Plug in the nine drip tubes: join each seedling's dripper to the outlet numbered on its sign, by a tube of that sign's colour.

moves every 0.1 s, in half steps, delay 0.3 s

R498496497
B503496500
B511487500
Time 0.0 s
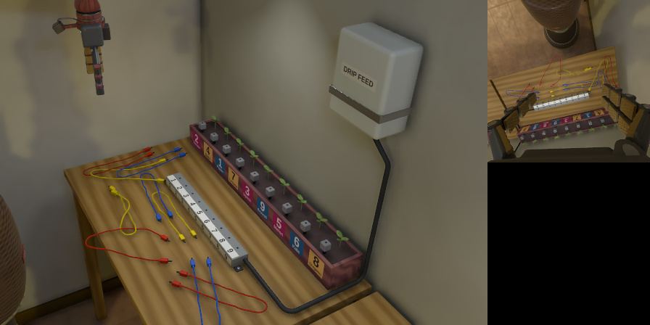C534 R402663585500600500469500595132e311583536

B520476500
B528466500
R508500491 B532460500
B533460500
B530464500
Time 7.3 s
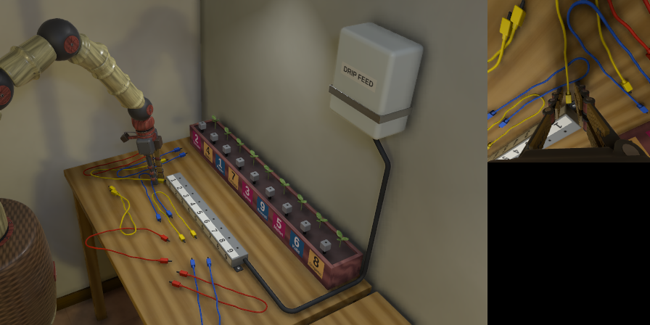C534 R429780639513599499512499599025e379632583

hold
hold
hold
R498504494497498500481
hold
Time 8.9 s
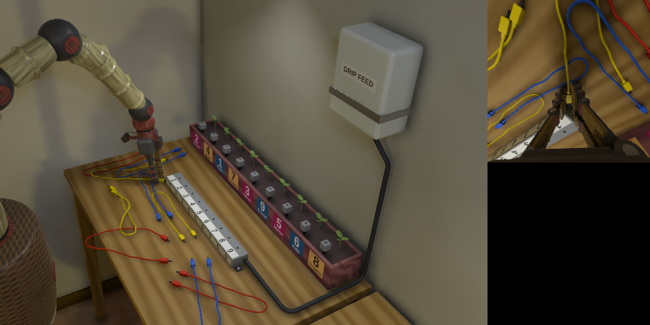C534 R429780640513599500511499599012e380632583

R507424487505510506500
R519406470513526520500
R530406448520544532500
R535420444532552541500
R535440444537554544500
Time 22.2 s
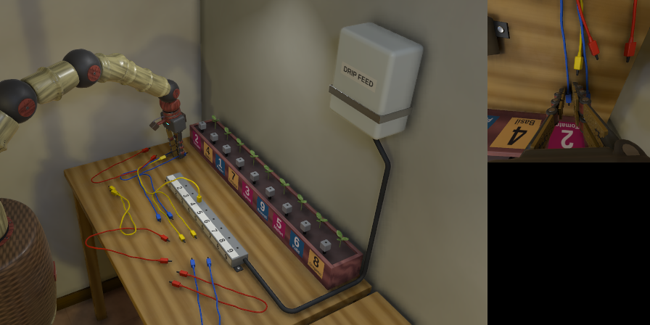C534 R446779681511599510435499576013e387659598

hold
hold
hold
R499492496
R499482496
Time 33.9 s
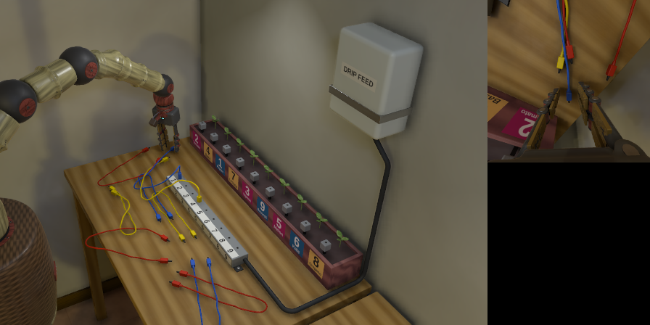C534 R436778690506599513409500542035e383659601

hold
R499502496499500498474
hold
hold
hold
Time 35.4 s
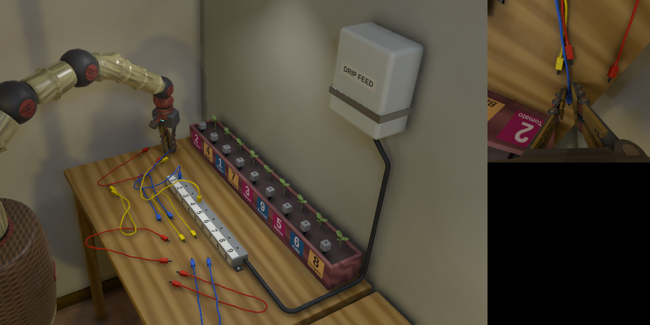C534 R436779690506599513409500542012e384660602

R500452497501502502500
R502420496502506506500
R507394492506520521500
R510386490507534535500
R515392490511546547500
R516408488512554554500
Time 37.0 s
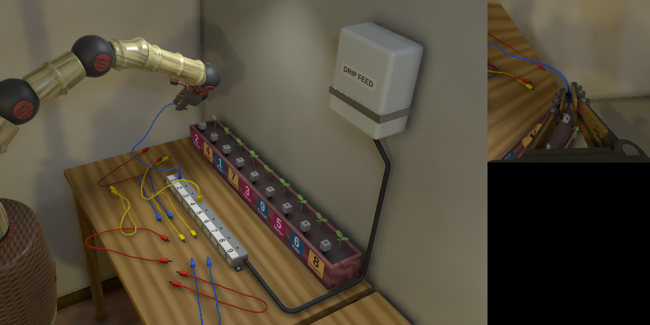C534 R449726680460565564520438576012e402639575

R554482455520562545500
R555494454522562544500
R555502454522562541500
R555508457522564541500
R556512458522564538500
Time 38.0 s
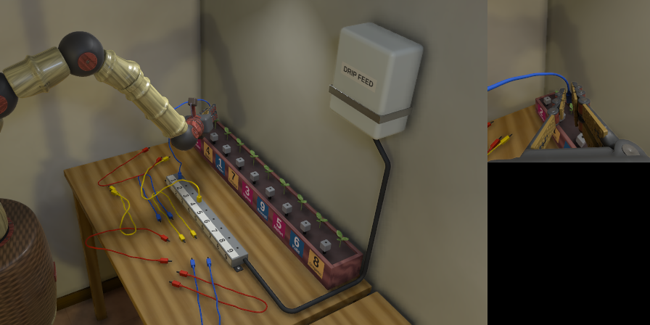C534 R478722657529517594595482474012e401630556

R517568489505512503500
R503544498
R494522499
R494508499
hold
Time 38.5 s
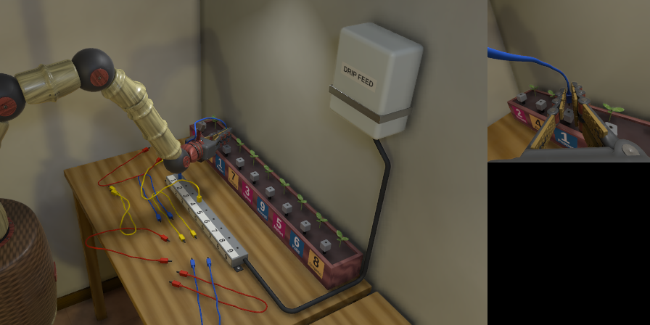C534 R490740651552513584585499448012e405642561

hold
Re512500506
hold
hold
R499500496498500501500
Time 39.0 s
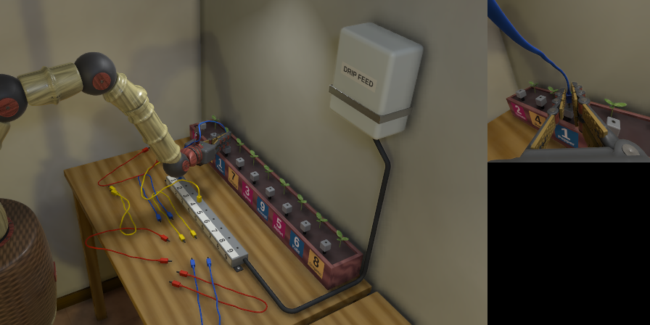C534 R490743651552513584585499448012e406646562

R500502497
R499504498
R499506498
R499506498
R499506498
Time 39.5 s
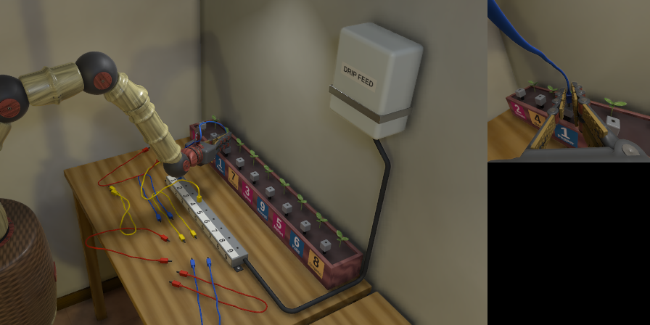C534 R490744651552514584585499448012e406645562

R498508497
R498512497
R499512498
R499512498
hold
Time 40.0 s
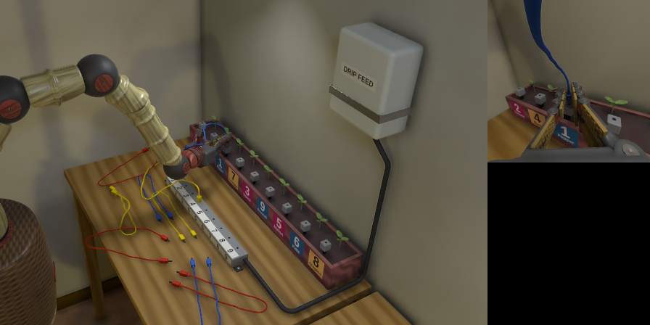C534 R490745651552513585585498448012e407647563

hold
R499514498
R499516498
R499514498
hold
hold
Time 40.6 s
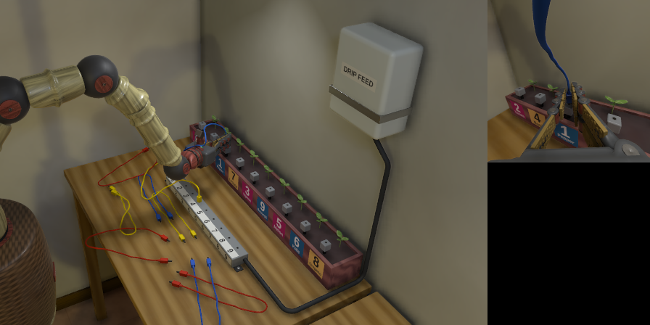C534 R490745651552513585585499448012e408648563

R498514497
R498518497
R498524497
R498532497497500502500
R498538497
R498544497
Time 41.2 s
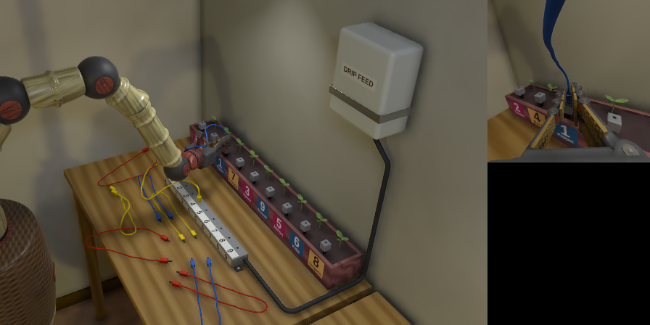C534 R490746651552512585585499448012e408649563

hold
R496544498
hold
hold
R494536492
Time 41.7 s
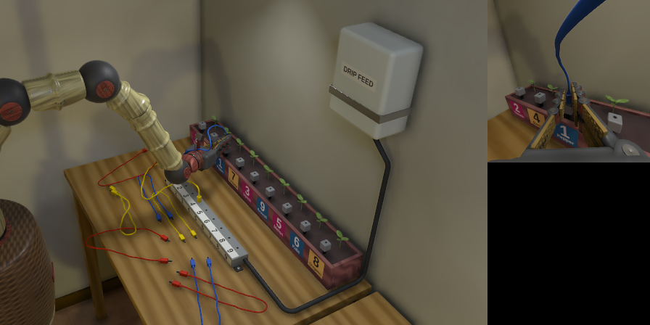C534 R490746651551509585586498449012e409652564

R494538492
R494540492
R494542492
hold
hold
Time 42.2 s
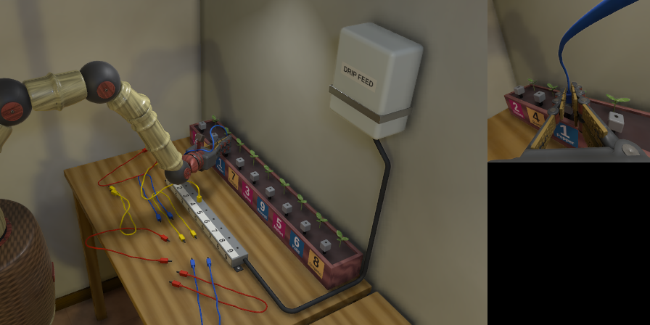C534 R490747652551510585586498448011e409652564

hold
R494524492
R495508491
R495500491
R495496491
R494494489
hold
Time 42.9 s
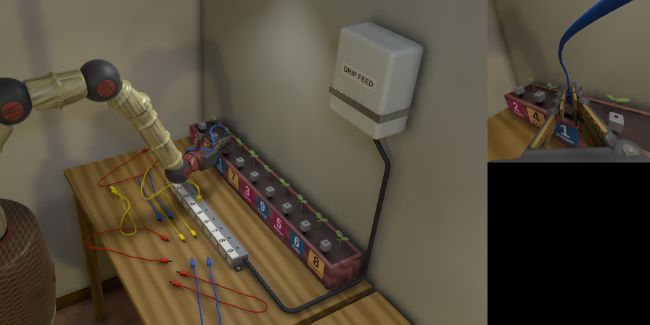C534 R490747652551511585586498448011e409651563

hold
R494496489
R494498489498500501512
hold
hold
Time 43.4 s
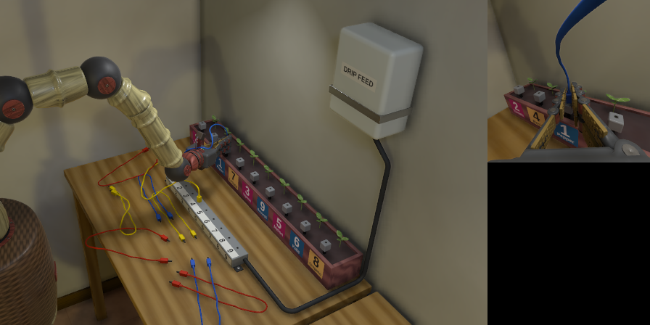C534 R490747652552513585586499448011e408649563

hold
R499496498
hold
hold
R495496491
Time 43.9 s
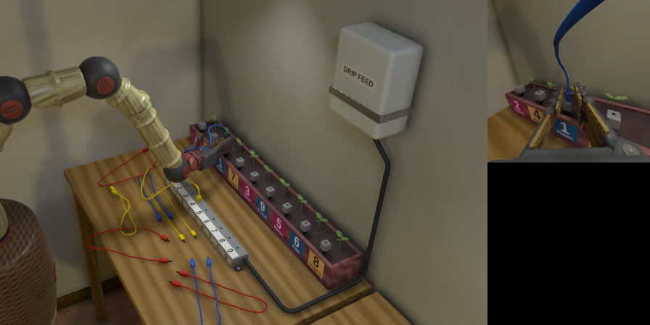C534 R490747650552513585585499448024e408649562

R489492483499500498500
R485492474495498494500
R481492469489496483500
R485492471475492456500
R490494477460488430500
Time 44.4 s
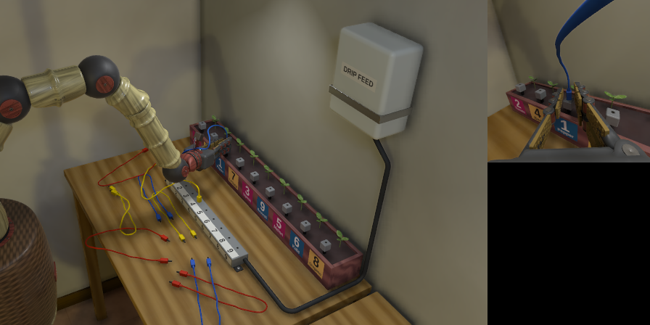C534 R488747649552514585586497448024e407648562

R493496478451486419500
R494496477449486416500
R499494473450486414500
R503494472450484414500
R508496471449484416500
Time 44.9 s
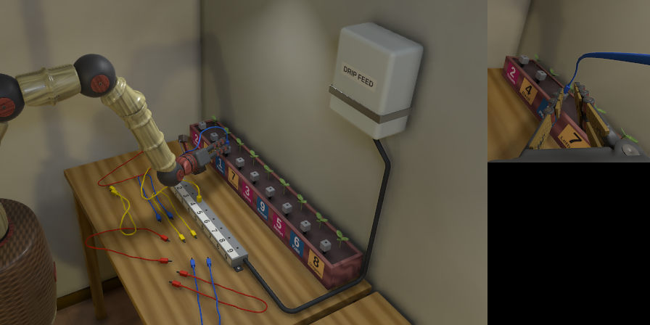C534 R485747642552514584572439466024e406645558

R511496469450486417500
R511496466452486416500
R513494462450484414500
R518492458450486414500
R517496456454488422500
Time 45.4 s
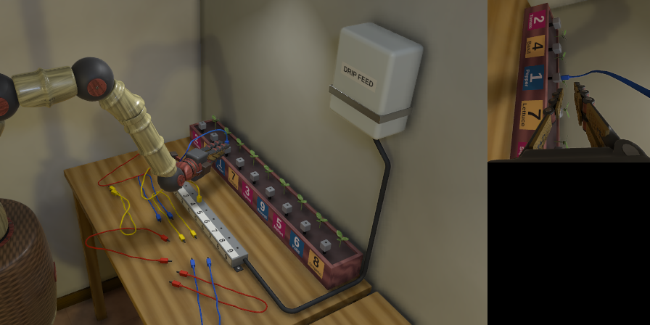C534 R487746635552514584506401513024e406645553

R511496471470492452500
R503496488488496481500
hold
hold
hold
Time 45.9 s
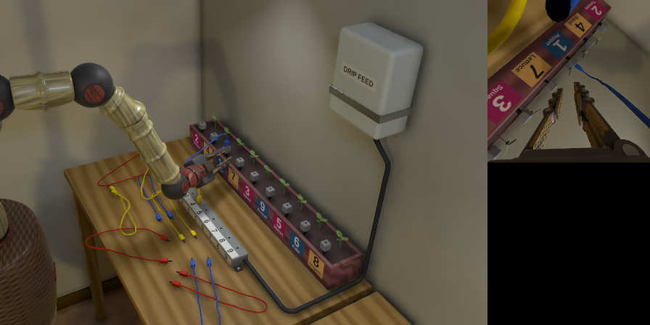C534 R491746626552514585447427544024e407646547

hold
R497478510500498500500
R497462522500496500500
R496450537500492500500
R491450543499492498500
R488444553498492497500
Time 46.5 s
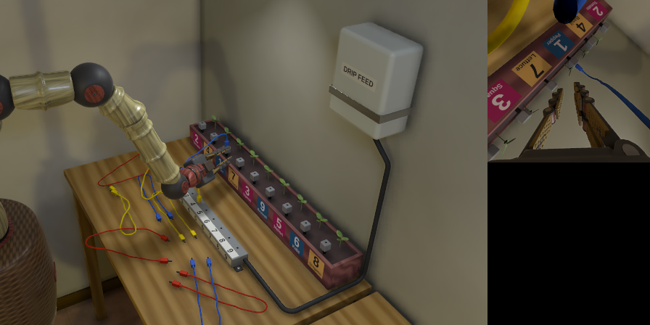C534 R491745627552514585447428544024e406645547

R484444561496490495500
R480442569495490491500
R475446575496490488500
R470448582494488487500
R467452584494488487500
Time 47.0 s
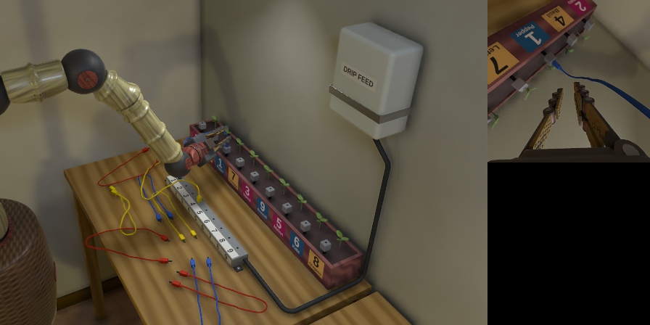C534 R489732641546514588442430541024e401638551

R463458585494488482500
R458462586492488481500
R456466586493488478500
R453472583491488476500
R451482580491486476500
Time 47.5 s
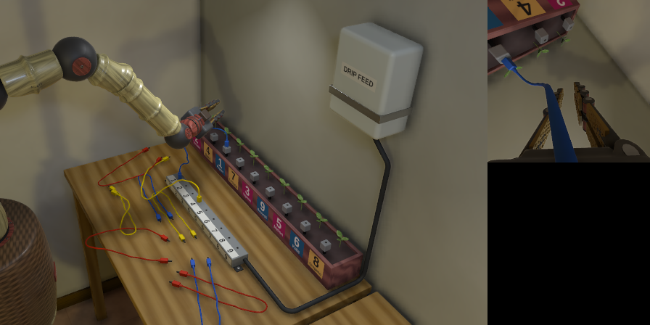C534 R481720664538514591430440539024e395634559

R453482576493488475500
R454490567493490475500
R453492560494490477500
R457498552494490479500
R464500541495492484500
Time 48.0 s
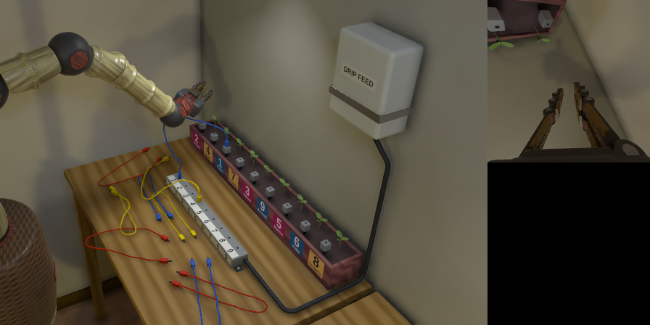C534 R469714687531514594415460534024e389635568

R479496522497496490500
R492494503499498496500
R499494496
hold
hold
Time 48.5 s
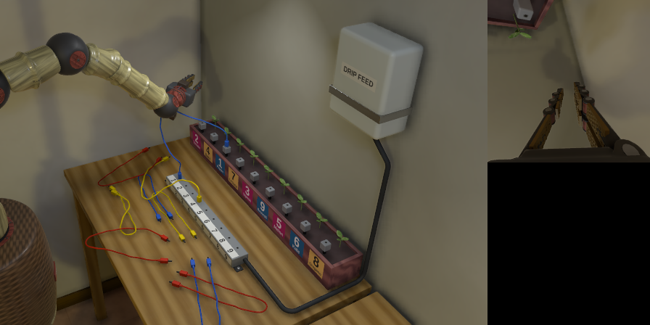C534 R460714701527514595407477529024e386638574

R502514496
R505532491500500497500
R507548487499498493500
R510550487497498487500
R509554485496498482500
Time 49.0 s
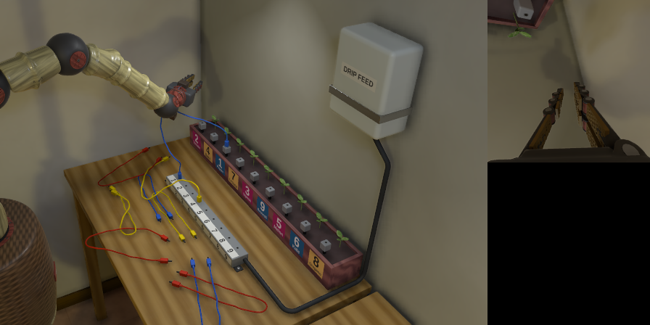C534 R460715700526514595407478529024e386639574

R506550485496496478500
R505546483494496477500
R506534488496498478500
R501520492496498488500
hold
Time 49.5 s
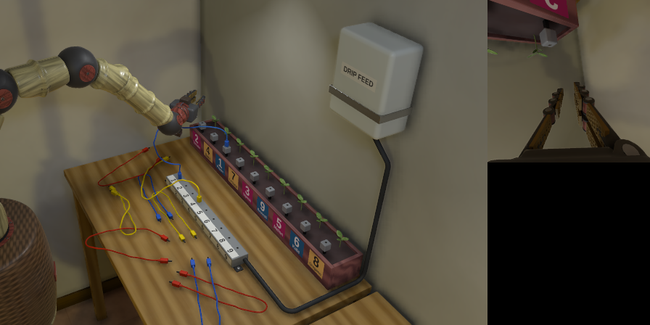C534 R463730698526514596404491527024e391649576

hold
hold
hold
hold
hold
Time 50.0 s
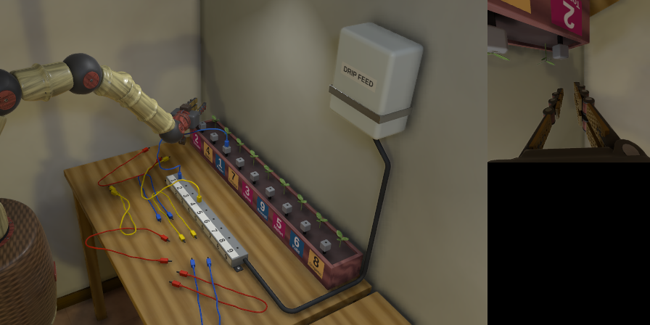C534 R464735696526514596403501526024e392653576

hold
R498494497
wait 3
R483498501500492500500
R466500502497482502500
R456506502492474503500
R450510498488470501500
R448520495480468500500
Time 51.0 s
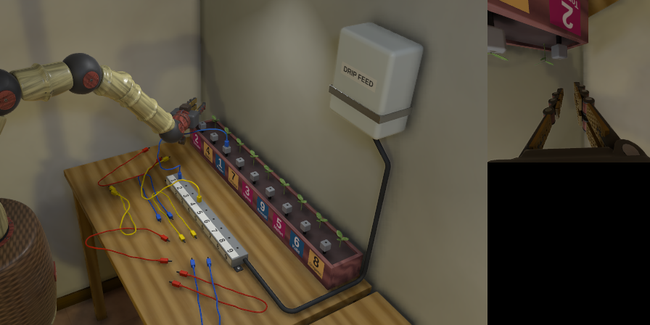C534 R462735697524514596403501524024e392653576

R447532491473468501500
R449546484463470498500
R455560475452474494500
R466568463441480493500
R479572453434488491500
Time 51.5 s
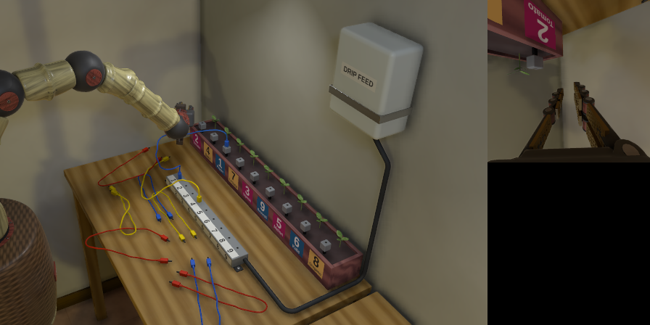C534 R450741697498529596400501497024e395650576

R492562451437496488500
R499548450443504489500
R500534449444512490527
R502524448445520492500
R496512450452526494500
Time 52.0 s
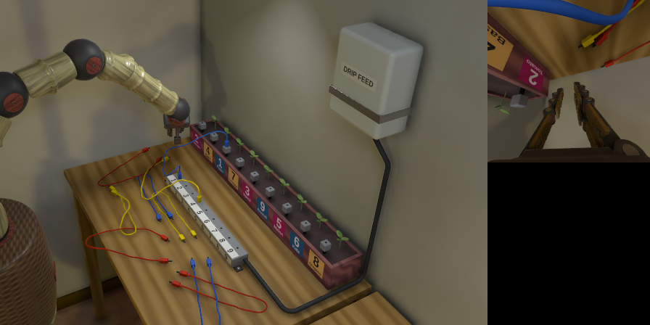C534 R442760688488573568402500482024e393644581

R487500454459532497500
R474490464469532499500
R465484474477532500500
R458482482483530501500
R455480487488528501500
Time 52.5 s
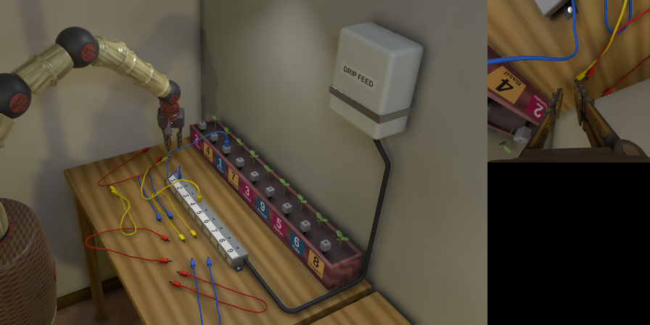C534 R441767675500595530400500501024e388638587

R455482492492524503500
R459482494497520502500
R469486493498514501500
R485490497498508501500
hold
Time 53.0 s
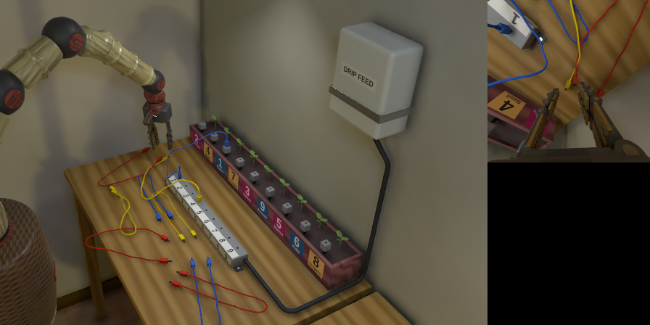C534 R430763671505599516404500527047e380632589

hold
hold
R499506511500498500474
R497520528
R496546544500496500500
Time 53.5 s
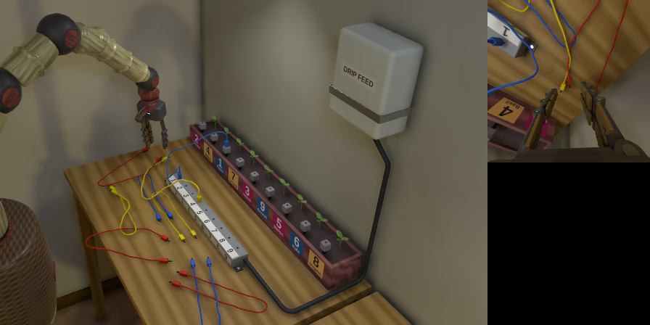C534 R426762671505599514406500534051e377631589

R498564550500494500500
R499562534
R498546514502498499500
R497524500
R499510496
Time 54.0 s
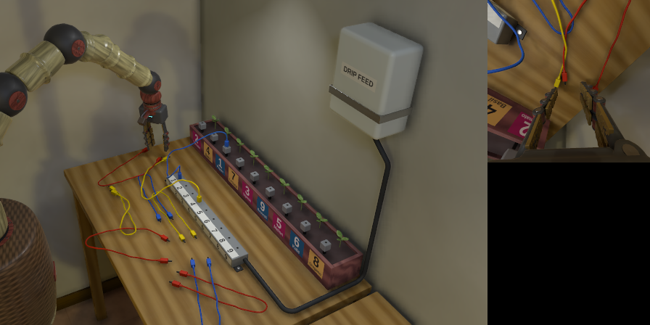C534 R426771680504599513405500531048e379642597

R507502492
R513500490
R514498486
R510496480
R500496467
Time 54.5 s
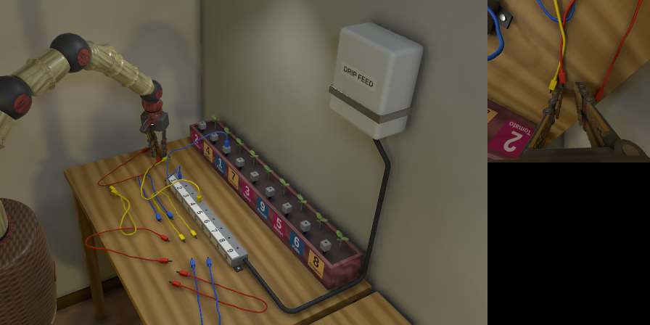C534 R427779681505599514405500530025e380648599

R491496459
R485496456
R483496460
R488496469
R491496476
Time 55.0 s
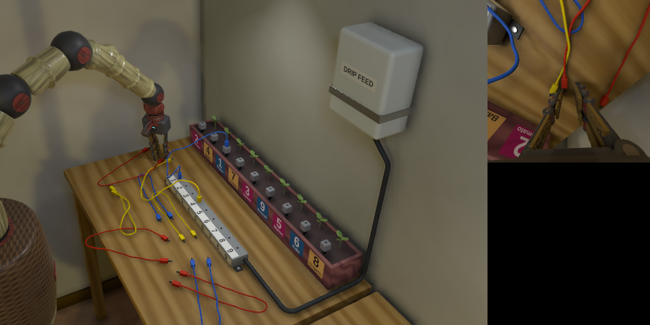C534 R428779675505599514405500530025e381644596

hold
R498496494
hold
hold
R499486498
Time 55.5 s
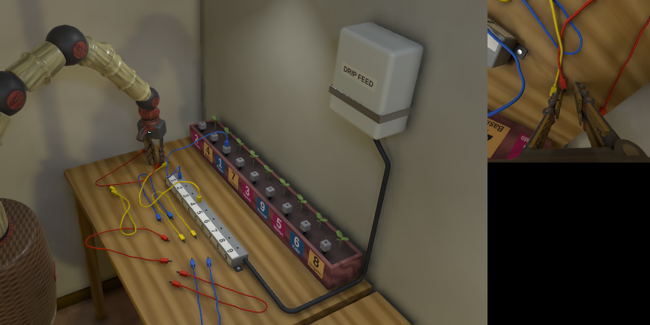C534 R426779668505599514405500530025e380640593

R499476498502498499500
R499468486502492499500
R498472466500484500500
R501482453500480500500
R502494450500482500500
R500498467498488501500
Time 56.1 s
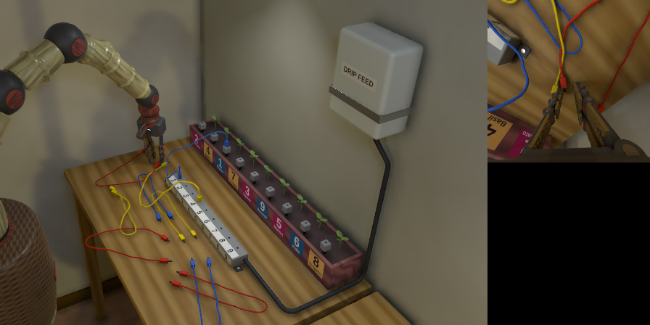C534 R426776667505599514404500528025e380637591

hold
hold
hold
R498496497
hold
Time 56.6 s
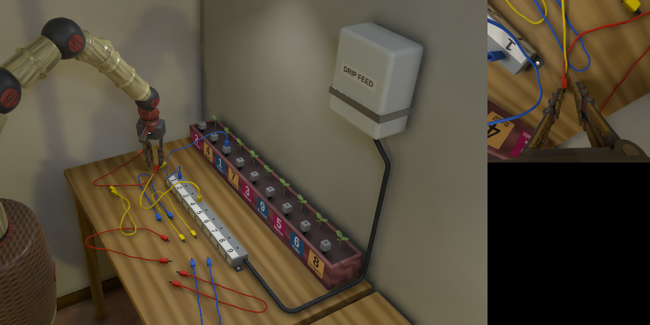C534 R426774659502599515401500515025e381633587

R505496496500506500500
R514496499500514500500
R523498500502524499500
R528498501502532499500
R528502503500536500500
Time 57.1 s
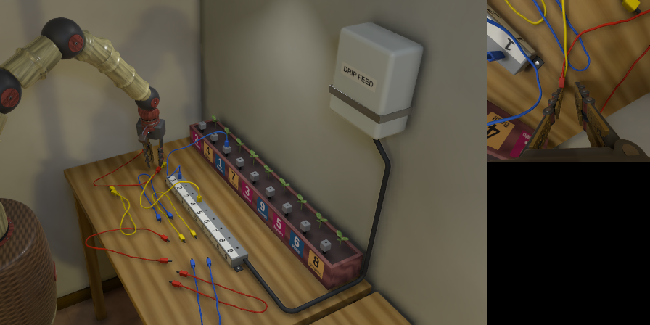C534 R426774659503599514401500517025e381633587

R526508507500534500500
R520512510500530500500
R517508512502524499500
R510502510502516499500
hold
